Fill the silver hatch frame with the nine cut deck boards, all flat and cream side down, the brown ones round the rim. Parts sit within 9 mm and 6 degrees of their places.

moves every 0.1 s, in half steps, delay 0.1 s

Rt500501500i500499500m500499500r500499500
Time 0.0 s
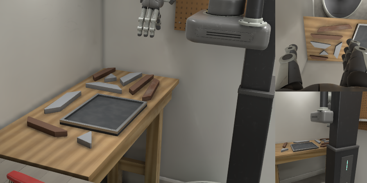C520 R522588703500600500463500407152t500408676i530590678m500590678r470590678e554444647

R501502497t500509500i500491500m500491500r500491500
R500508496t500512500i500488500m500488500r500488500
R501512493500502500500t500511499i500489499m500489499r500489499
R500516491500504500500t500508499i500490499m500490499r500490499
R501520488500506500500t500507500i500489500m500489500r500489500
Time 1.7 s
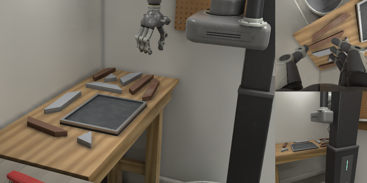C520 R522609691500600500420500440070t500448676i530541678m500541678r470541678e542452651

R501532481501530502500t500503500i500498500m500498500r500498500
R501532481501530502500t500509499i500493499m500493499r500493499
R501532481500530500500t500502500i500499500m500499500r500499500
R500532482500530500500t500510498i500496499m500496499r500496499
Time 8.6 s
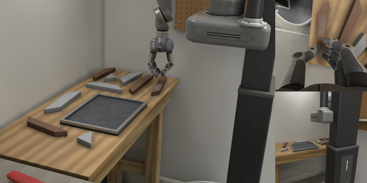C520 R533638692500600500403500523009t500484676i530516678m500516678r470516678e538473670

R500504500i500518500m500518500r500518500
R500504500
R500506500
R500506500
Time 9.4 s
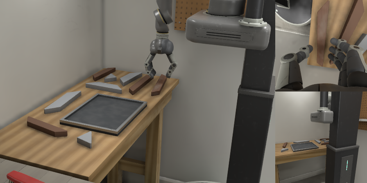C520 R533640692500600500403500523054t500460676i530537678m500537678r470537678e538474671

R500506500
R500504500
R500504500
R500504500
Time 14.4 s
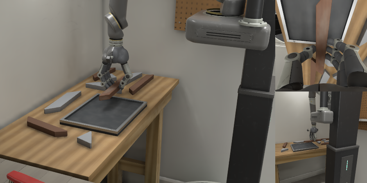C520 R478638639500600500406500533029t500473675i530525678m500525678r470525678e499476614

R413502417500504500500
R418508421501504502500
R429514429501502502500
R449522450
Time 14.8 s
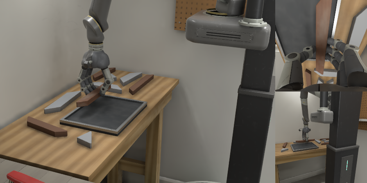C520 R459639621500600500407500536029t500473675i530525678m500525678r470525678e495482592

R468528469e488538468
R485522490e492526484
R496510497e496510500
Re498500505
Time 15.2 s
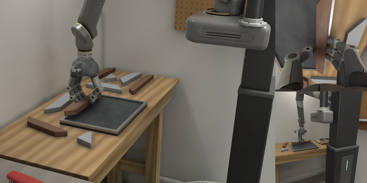C520 R451644613500600500407500537029t500473675i530525678m500525678r470525678e493490584

hold
R501500502500502500500
hold
R500498500
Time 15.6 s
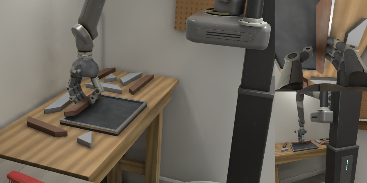C520 R451645613500600500407500537029t500473675i530525678m500525678r470525678e492490584

hold
R502500499
R504504500
R503508501
R501510502
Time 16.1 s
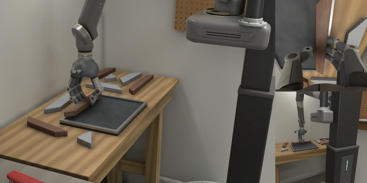C520 R452645613500600500407500537029t500473675i530525678m500525678r470525678e492490584

R498510501
R496508502
hold
hold
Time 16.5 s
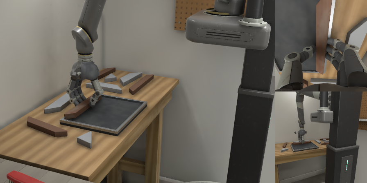C520 R451647613500600500407500537029t500473675i530525678m500525678r470525678e491492585

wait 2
Rt500512496i500493498m500493498r500493498
Rt500504499i500498499m500497499r500497499
Rt500499500i500501500m500501500r500501500
Rt500498500i500502500m500502500r500502500
R500494500t500497500i500503500m500504500r500504500
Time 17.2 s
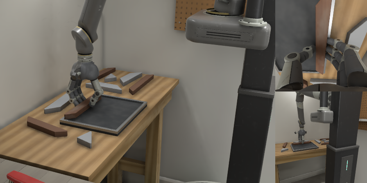C520 R451647613500600500407500537031t500471676i530526678m500526678r470526678e491492585

R500488500t500496500i500504500m500504500r500504500
R501470502t500488500i500512500m500512500r500512500
R502452508t500485500i500516500m500516500r500516500
R506454546t500487500
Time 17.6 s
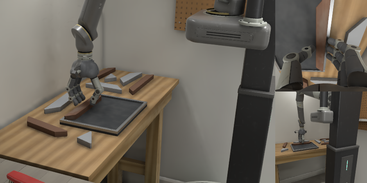C520 R451644613499600500407499537042t500466676i530531678m500531678r470531678e492490584

R512468588
R514484617499502498500
R514492621499504498500
R514498621
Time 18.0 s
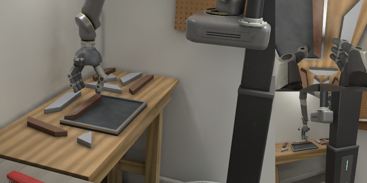C520 R453637630500600500407500538067t500454676i530544678m500544678r470544678e494484595

R514500621500504500500
R514500621e500518572
R514500621500504500500
R513500620
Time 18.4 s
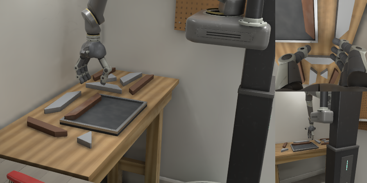C520 R456636656500600500408500540067t500454676i530544678m500544678r470544678e493487613

R514500621501504502500
R515500623501504502500
R514498621501504502500
R513500620502504499500e509540565
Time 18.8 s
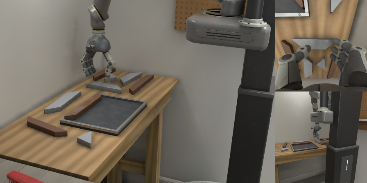C520 R459636683500600499410500543067t500454676i530544678m500544678r470544678e495492630

R514500621502504499500e511546564
R513502620501504502500e518546569
R514504621e525552573
R514508612501502502500
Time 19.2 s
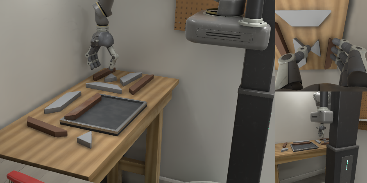C520 R462636710500600500411501545067t500454676i530544678m500544678r470544678e498502645

R512516600
R508524571
R505532540
R499524516
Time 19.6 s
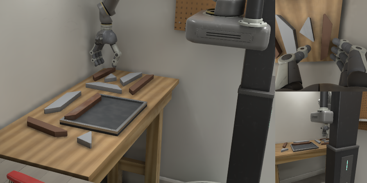C520 R465640731500600499411501546067t500454676i530544678m500544678r470544678e504516659

R498512505
hold
R501500497500502500500
hold
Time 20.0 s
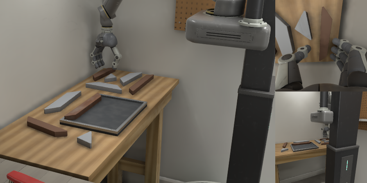C520 R465643733500600500411500546067t500454676i530544678m500544678r470544678e505520661

R500500500
R500502500
R502516499
R501530497
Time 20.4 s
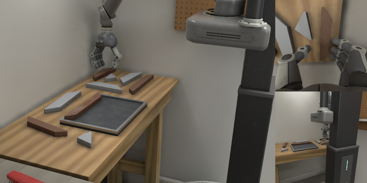C520 R465644733500600500412500547067t500454676i530544678m500544678r470544678e505520661

R501534497
R500528500
R500516500
hold
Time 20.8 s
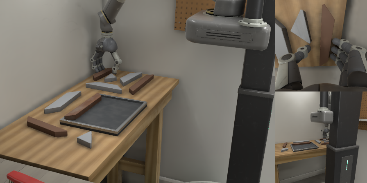C520 R465651733500600499412500547067t500454676i530544678m500544678r470544678e505525662

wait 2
Rt500504500i500496500m500496500r500496500
Rt500505500i500495500m500495500r500495500
Rt500505500m500495500r500495500
Rt500505500i500495500m500495500r500495500
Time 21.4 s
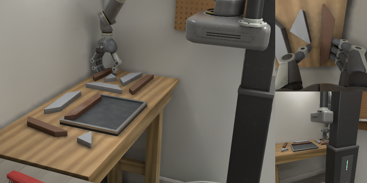C520 R465651733500600500412500547063t500456676i530542678m500542678r470542678e505526662

Rt500505500i500495500m500495500r500495500
Rt500505500i500495500m500495500r500495500
Rt500505500i500495500m500495500r500495500
Rt500505500i500495500m500495500r500495500
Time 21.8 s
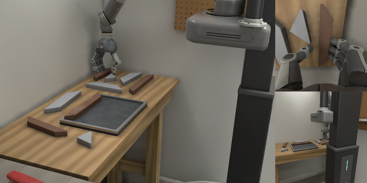C520 R465651733500600500412500547052t500461676i530536678m500537678r470537678e505526662

Rt500505500i500495500m500495500r500495500
Rt500505500i500495500m500495500r500495500
Rt500505500i500495500m500495500r500495500
Rt500505500i500495500m500495500r500495500
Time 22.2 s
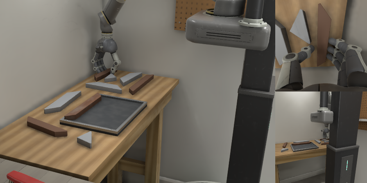C520 R465651733500600500412500547041t500466676i530531678m500531678r470531678e505526662

Rt500505500i500495500m500495500r500495500
Rt500505500i500495500m500495500r500495500
Rt500501500i500495500m500495500r500495500
Rt500504498i500498499m500499499r500499499
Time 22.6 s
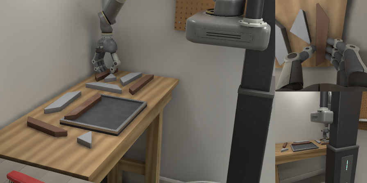C520 R465651733500600500412500547032t500471676i530526678m500525678r470525678e505526662

Rt500511496i500496498m500496498r500496498
Rt500518494i500493498m500493498r500494498
Rt500518494i500492498m500492498r500492498
Rm500491498
Ri500491497r500491497
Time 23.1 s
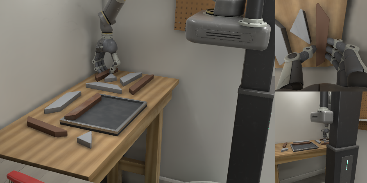C520 R465651733500600500412500547029t500473675i530526678m500525678r470525678e505526662

hold
Rm500491497
hold
R500496500
R500488500
R500468500
R500450500
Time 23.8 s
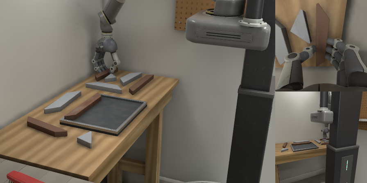C520 R465650733500600500412500547029t500473675i530525678m500525678r470525678e505525662

R500444500
R502452499
R502472499
hold
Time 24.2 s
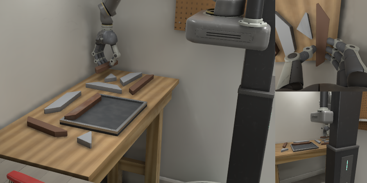C520 R465639733500600500412500547029t500473675i530525678m500525678r470525678e504516660

hold
hold
R499498473
R500498444500504500500e476464458
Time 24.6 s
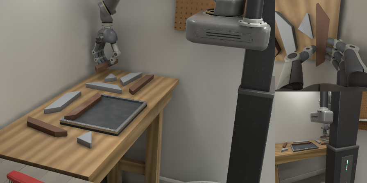C520 R465638733500600500412500547029t500473675i530525678m500525678r470525678e504515660

R498498411500510500500
R499500390502518499500
R499500378500528500500
R502498375499534498500
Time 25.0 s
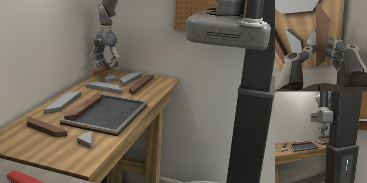C520 R465638715500600500416499554029t500473675i530525678m500525678r470525678e499504648

R501498377499536498500
R500498376499538498500e478466410
R501500377499538498500e481472408
R500500376498538501500e487474405
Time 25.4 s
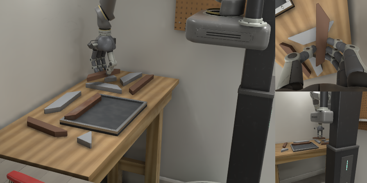C520 R465638688500600501433499575029t500473675i530525678m500525678r470525678e494494629

R500500376498538501500e492478412
R501498377499538498500e496480407
R501500377499538498500e499484403
R500500376499538498500e504488403
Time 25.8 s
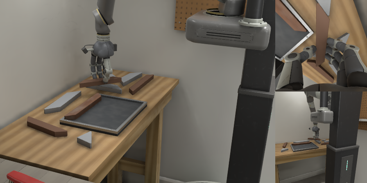C520 R465638661500600500458499591029t500473675i530525678m500525678r470525678e492489609

R500500376499536498500e510490402
R501500377498536501500e514494398
R501498377498538501500e520494397
R500498376500538500500e526498398
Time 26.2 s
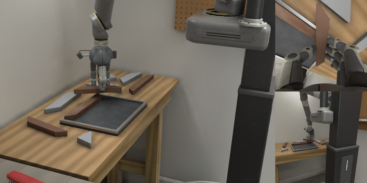C520 R465638633500600500486500599029t500473675i530525678m500525678r470525678e494486587

R499500377499538498500e531502400
R500500376499538498500e537506402
R501500377500536500500e543510401
R499500378500534500500
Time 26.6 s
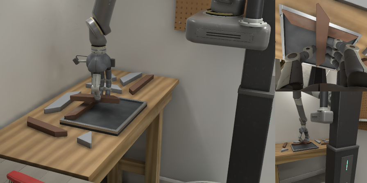C520 R465638606501600500515500599029t500473675i530525678m500525678r470525678e501487564

R502504384498526501500
R500506396500518500500
R499510421500510500500
R500514444498504501500
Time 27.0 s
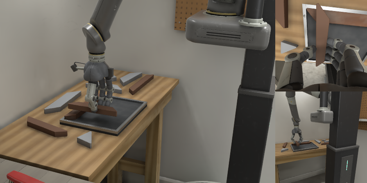C520 R466639581500600500535500594029t500473675i530525678m500525678r470525678e511489545

R501512472
R499508494
hold
hold
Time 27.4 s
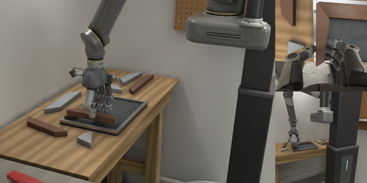C520 R466641573500600500537500593029t500473675i530525678m500525678r470525678e513492541

hold
hold
R501502502
R501508502
R500514500
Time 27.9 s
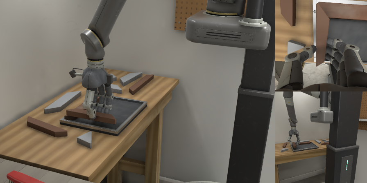C520 R466642573500600500537500593029t500473675i530525678m500525678r470525678e513492542

R500516500
R500518500
R498518501
R496514500
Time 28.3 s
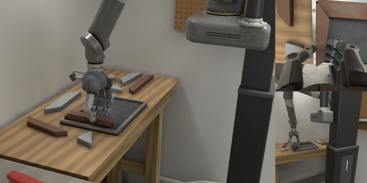C520 R466645573500600500537500593029t500473675i530525678m500525678r470525678e511494542

R495508498
R497504499
hold
hold
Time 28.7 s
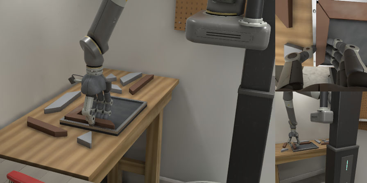C520 R465648573500600500537500593029t500473675i530525678m500525678r470525678e510497542

hold
R500500500t500508498i500495499m500495499r500496499
R500502500t500499500i500499500m500499500r500499500
Rt500499500i500502500m500502500r500502500
R501498502t500498500i500503500m500503500r500503500
R500494500t500497500i500504500m500504500r500504500
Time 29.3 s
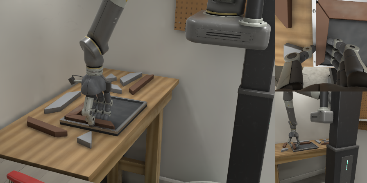C520 R465648573500600500537500593032t500470676i530526678m500526678r470526678e510497542

R500488500t500492500i500508500m500508500r500508500
R502472499t500491500i500509500m500509500r500509500
R496458500m500508500e519476490
R464456496500504500500i500504500r500504500e514490488
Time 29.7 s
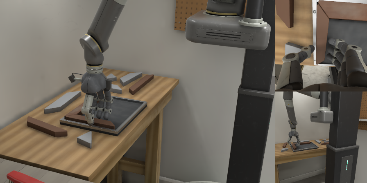C520 R465645573500600500537500593045t500465676i530533678m500533678r470533678e511494542

R428464488502508499500t500498500r500502500
R402478486502512499500
R393492486500514500500
R391500485500516500500
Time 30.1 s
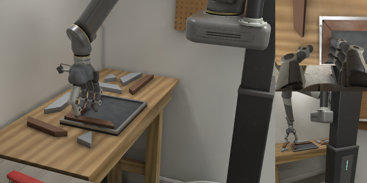C520 R451637571500600500542500591054t500461676i530537678m500538678r470537678e512496540

R391502485500518500500
R400508485499516503500
R414516486499512503500
R440524493499508503500
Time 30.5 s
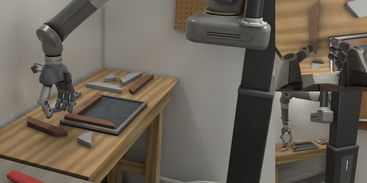C520 R428638568501600501553499585054t500461676i530537678m500538678r470537678e504511544

R464528496
R486522498
R497512499
hold
